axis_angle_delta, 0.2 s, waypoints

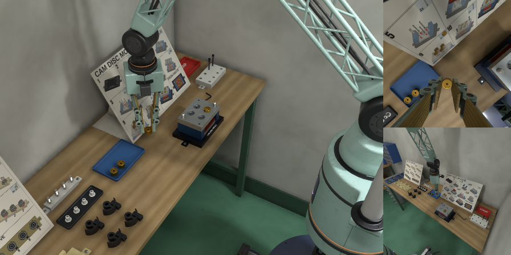R 726 112 116, -1 2 -100, -77 -64 0, 25. Camera 54 994 1122, 36 -64 -68, -87 -50 1

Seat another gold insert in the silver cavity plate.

position: -2.0 -5.6 2.2; rotation: -0.01 0.16 0.99 13.5; gripper: 1.5
